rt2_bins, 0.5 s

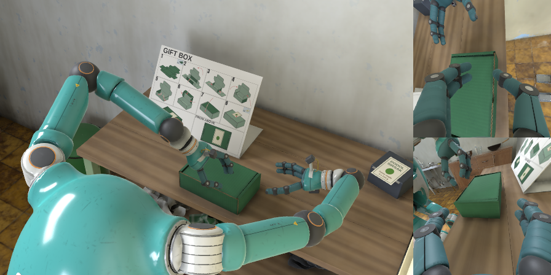R 580 -203 861, -24 94 -26, 96 19 -18, 122, tips 0 -70 145, 12 70 146, -12 69 147. L 479 -69 886, 28 -58 -76, -93 1 -36, 37, tips 0 28 146, 12 -27 146, -12 -26 147. Base. Camera -531 -625 2032, 65 39 -65, 52 -86 0

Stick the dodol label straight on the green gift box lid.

0 144 99 132 96 86 96 66 128 140 128 128 114 128 128 115 128 141 139 130 157 106 50 113 128 141 128 128 115 127 128 115 128 128 128 128
